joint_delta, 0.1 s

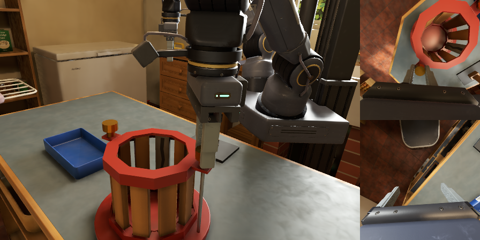R joints -27 31 4 90 -20 71 40, 444 -37 1022, 0 0 -100, 0 100 0, 110. L joints 15 36 -64 65 26 77 118, 363 630 989, 0 0 -100, 13 -99 0, 26. Torso joints 495. Base. Camera 402 954 1180, 0 -92 -40, -100 -1 3

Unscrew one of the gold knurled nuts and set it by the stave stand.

L501497508500493499469512 B500500500
